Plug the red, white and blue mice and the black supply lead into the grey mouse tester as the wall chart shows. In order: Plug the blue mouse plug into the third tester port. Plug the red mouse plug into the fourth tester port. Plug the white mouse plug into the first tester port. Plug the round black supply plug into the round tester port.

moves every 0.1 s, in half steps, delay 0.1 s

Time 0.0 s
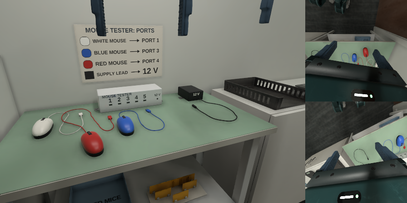C521 R578495360501600500401501488110e649452340 L496500322500600501401500488110e472460252

hold
B504502495
B514507481
B527512463
B538517447
B546520437
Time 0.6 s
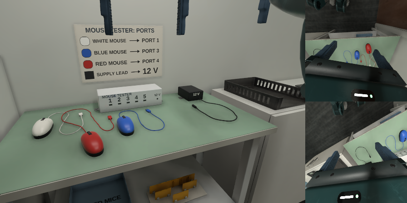C521 R582495371501600500400501497110e651451344 L497500341500600501400500497110e467460273

B548521434
B545519439
B536516450
B524511466
B511505484
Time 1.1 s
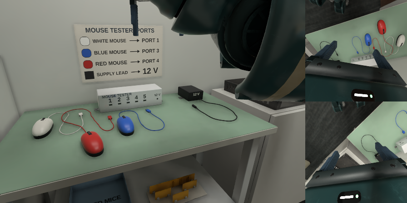C521 R594496393501600500402501517110e656452352 L505500380500600500401500517110e462460319

hold
hold
hold
hold
hold
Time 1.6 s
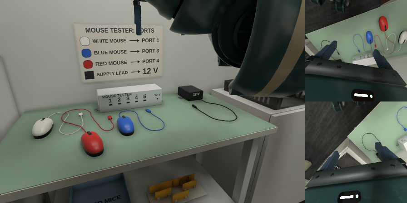C521 R594495392501600500402501518110e657452352 L505500380500600501402500517110e462460320

hold
hold
L496502501500498500500
L491506504502494499500
L480512511504488499500
L469522516506482498500
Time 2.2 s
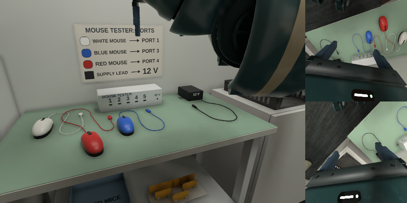C521 R594495392501600500402501518110e657452352 L503501381500600502401500513110e461462320

L460530521508476500500
L455540526510472499500
L452548531510468499500
L451558535510466499500e480560503
L456566538510466499500e480572509
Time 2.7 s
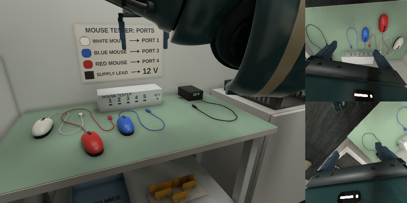C521 R594495392501600500402501518110e657452352 L491513389500600510401501487110e456474319

L466572544510468499500e484574519
L475574548509470502500e491568529
L488576551510474506500e494568534
L501574553512476507500e498564542
L513566557514480507500e506560546
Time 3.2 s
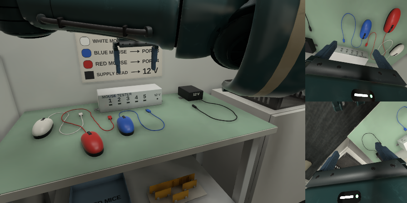C521 R594495393501600500402501518110e657452352 L486532401494598518408502462110e453493327

Re498498501 L521556559514486507500e511550549
L529550556515490509500e513540550
L535536557517492510500e518530553
L535530549515494511500e519524549
L532520543515496509500e517514541
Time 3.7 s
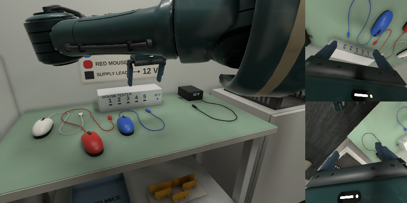C521 R594495393501600500402501518110e657451352 L494544416484594530412500453110e457503340

L530514536512498507500
L524508527510500506500
L517506518507500504500
hold
hold
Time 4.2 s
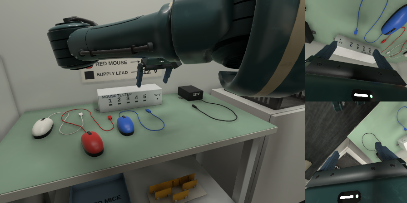C521 R594495393501600500402501518110e657452352 L499546422480591537412500452110e461506346

L500500500
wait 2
L499530504500502500463e500496500
L498562509500502500460e499504498
L497576511500500500460
L499574513500500500460
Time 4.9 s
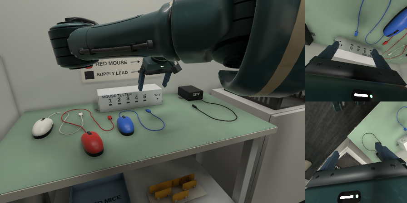C521 R594495392501600500402501518110e657451352 L499555424480591537412500452091e461507346

L497560513502500499460
L495546512502500499460
L494528510500500500467
L498514507
L499506502
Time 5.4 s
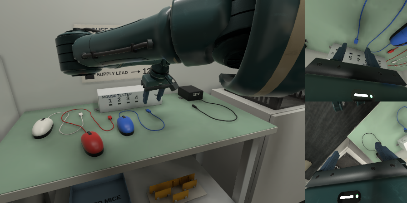C521 R594495392501600500402501518110e657451352 L498567427480591537412500452046e462510348

L500502500
hold
hold
hold
L493524512500498500494
L487548522500496500492
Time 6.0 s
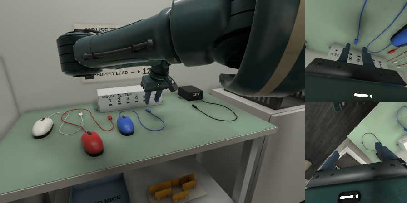C521 R594495392501600500402501518110e657451352 L497569428480590537412500452032e463511348

L485556522500496500500
L489544520
L491534515
L492526510
L496514507
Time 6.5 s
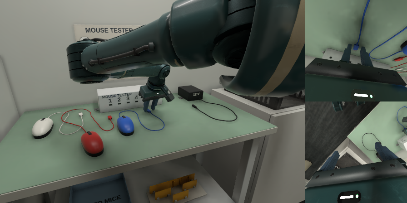C521 R594495393501600500402501518110e657451352 L494580432479591537413500451028e465515351

hold
L500502500
L500502500500500500472
hold
hold
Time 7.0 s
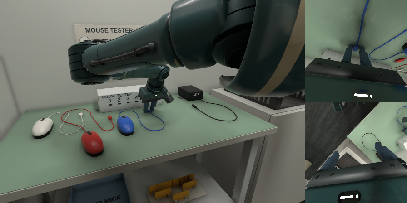C521 R594495392501600500402501518110e657451352 L494581432479590537413499451015e465516351

hold
hold
hold
L501476502
L496452501
L474444494500504500500
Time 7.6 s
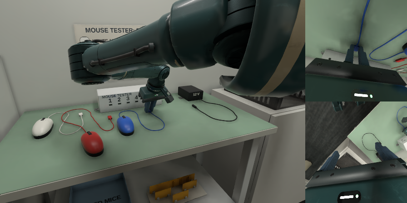C521 R594495393501600500402501518110e657451352 L494578433479590537413500451014e465514350

L453460487500512500500
L431478483500518500500
L423494483500520500500
L430502491500516500500
L449506503500510500500
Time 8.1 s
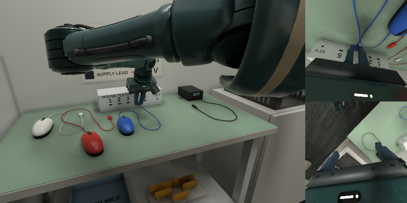C521 R594495392501600500402501518110e657451352 L479571429484591539407500462014e458506340

L471508509500506500500
L487506507
L499502504
L501500502
hold
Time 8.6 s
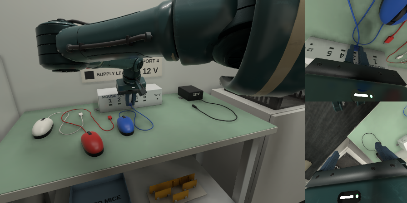C521 R594495392501600500402501518110e657451352 L474572431485591540406500466014e458506339

hold
hold
L496502507500498500500
L494504516
L494506518
L495506514
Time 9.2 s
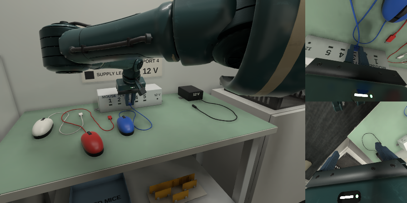C521 R594495393501600500402501518110e657451352 L473573433485591539406500465014e459508341

L493502514
L494500516
L492500519
L492500519
L492500519
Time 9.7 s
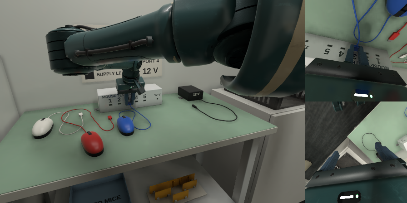C521 R594495392501600500402501518110e657451352 L472573436485591538406500465014e460509344

L494500516
L498500507
L500500500
hold
L500500500
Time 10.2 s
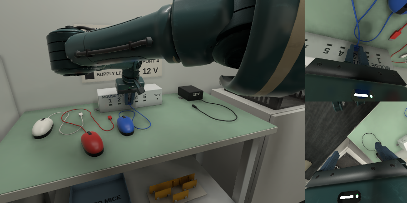C521 R594495393501600500402501518110e657451352 L472573436485591539406500465014e460509344

L500500500
hold
hold
hold
hold
L499500498
hold
hold
L499500498500500500514
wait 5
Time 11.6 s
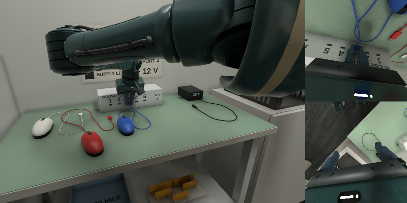C521 R594495393501600500402501518110e657451352 L472573436485590540406500465017e460509343

hold
hold
hold
hold
L504468483
L505438462500500500503
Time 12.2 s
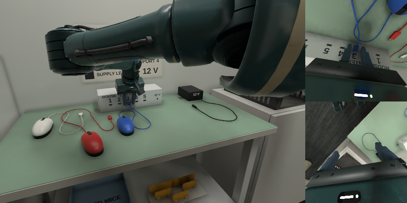C521 R594496393501600500402501518110e657451352 L472571434485591540406500465028e459507342

L484442438500498500500
L461470421499496498505
L446492411
L442502414500496500500
L450518434e493458442
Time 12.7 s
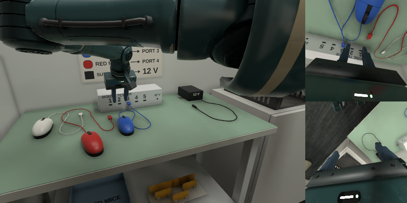C521 R594495392501600500402501518110e657451352 L462563415484590540407500463035e453492323

L461530461e498482469
L475528484e499496488
L489516497
hold
hold
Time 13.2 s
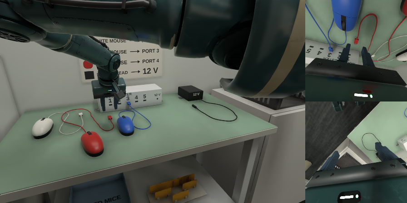C521 R594495392501600500402501518110e656452352 L457568410484590540407500462035e452490319

hold
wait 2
L494526510500498500495
L489548521500498500493
L490554523
L492542519
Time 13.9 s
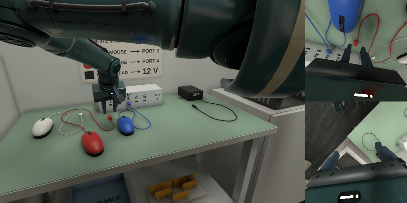C521 R594495393501600500402501518110e657452352 L455574413484590539408500461028e453494324

L493532514
L495524512500500500500
L498514507
hold
L500504500500500500472
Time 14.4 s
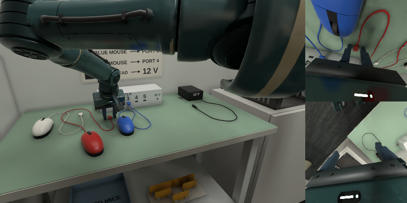C521 R594495392501600500402501518110e657452352 L454581415484590539408500461028e453497327

hold
hold
hold
L505504503
hold
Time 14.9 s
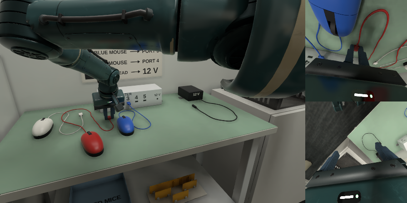C521 R594495392501600500402501518110e657452352 L454581415483590539408499461014e453497327

hold
L503476503
L505448503
L510430506
L524438512
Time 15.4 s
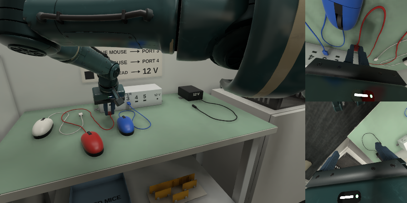C521 R594495392501600500402501518110e657452352 L455572416484590539408500461014e453495325

L549460529500502500500
L573484541500504500500
L584496546500504500500
L584500546500504500500
L582504547500504500500e522536560
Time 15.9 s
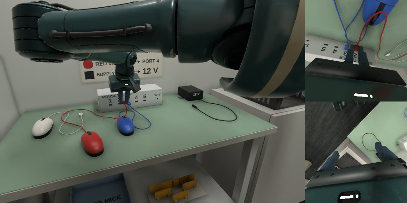C521 R594495393501600500402501518110e656452352 L471567424485591540407500463014e455500332

L574508545500504500500
L547520537
L517530527
L500526515
L498514507
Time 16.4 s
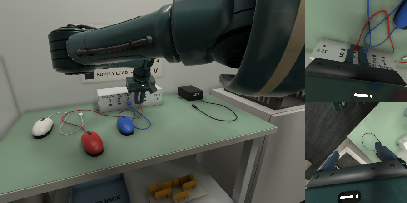C521 R594495393501600500402501518110e657451352 L483571434486591539406500465014e460508344

hold
hold
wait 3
L498500509
L494500516
L494502518
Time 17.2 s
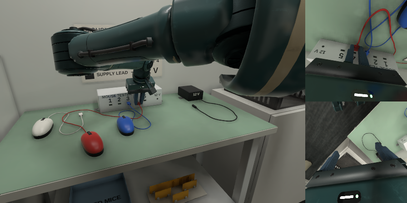C521 R594495392501600500402501518110e657451352 L483572436486591540406500466014e461510346

L495504514
L495502514
L494500516
L492500519
L490500519
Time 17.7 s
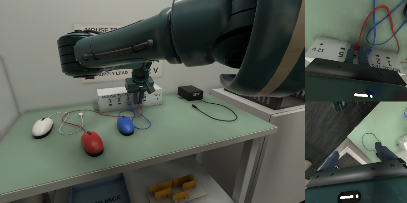C521 R594495392501600500402501518110e657451352 L482573438486591539406500466014e462511348

L492500519
L492500517
L497500505
L499500498
hold
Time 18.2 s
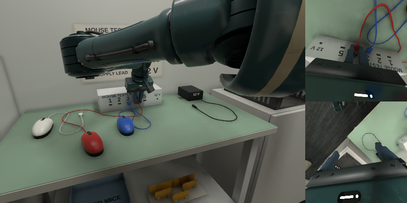C521 R594495392501600500402501518110e657451352 L481573440486591539406500466014e463511349

L499500498
hold
hold
L499500498500500500514
hold
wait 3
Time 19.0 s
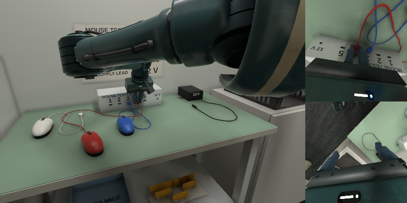C521 R594495393501600500402501518110e657451352 L481573439486591540406500466020e463511348

hold
hold
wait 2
L507468486
L511434472
L509416463
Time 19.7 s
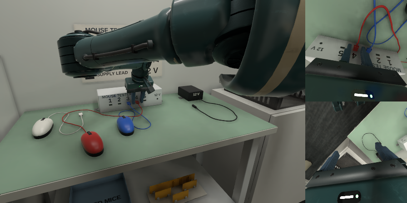C521 R594496393501600500402501518110e657451352 L482569438486591540406500466028e461508346

L501424463
L468446463500498500500
L430470462500496500503
L406488463498494501500
L398500466
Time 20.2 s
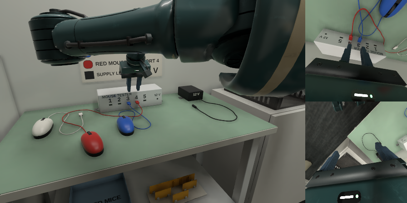C521 R594495392501600500402501518110e657451352 L474554428485590540407500464031e455500334

L399504468500496500500
L396504467500496500503
L396502467500494500500
L397502469
L397504469500496500500
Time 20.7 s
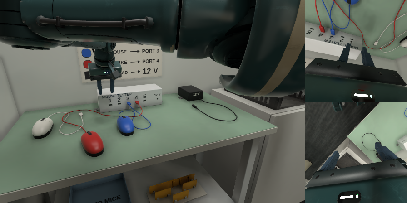C521 R594495392501600500402501518110e657451352 L446555419483591539408500460034e453492323

L400508472500494500500e497496482
L419522484
L440540501501498502503
L464554513
L483554521
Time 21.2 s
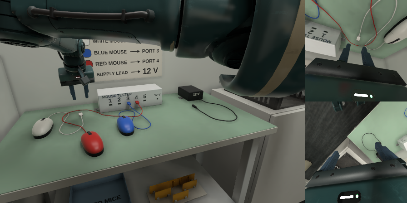C521 R594495392501600500402501518110e657451352 L425561415482591538409500458037e453494324

L494538516
L496518509
hold
hold
hold
